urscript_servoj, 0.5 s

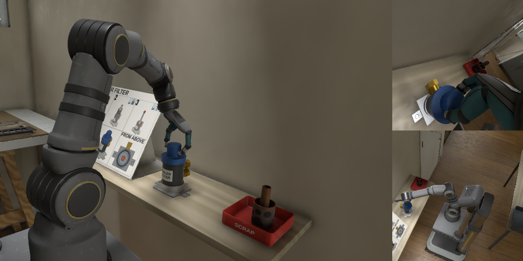R joints -6 11 23 98 -27 76 107, 436 127 136, -8 24 -97, 32 -91 -26, 36, tips 12 13 104, 18 62 105, 4 61 105. Torso joints 440. Base. Camera -138 -479 407, 71 65 -25, 69 -72 7
servoj([-0.1108, 0.1953, 0.3955, 1.7155, -0.4703, 1.3337, 1.8671])
rq_move(141)
set_thumb([0.012, 0.013, 0.104])
set_index([0.018, 0.062, 0.105])
set_middle([0.004, 0.061, 0.105])
set_torso([0.440])
set_base([0.000, 0.000, 0.0000])

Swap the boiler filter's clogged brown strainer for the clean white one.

servoj([-0.1867, 0.3456, 0.3172, 1.5172, -0.3320, 1.6055, 2.5288])
rq_move(190)
set_thumb([0.016, 0.035, 0.099])
set_index([0.017, 0.045, 0.101])
set_middle([0.004, 0.051, 0.102])
set_base([0.000, 0.000, 0.0001])
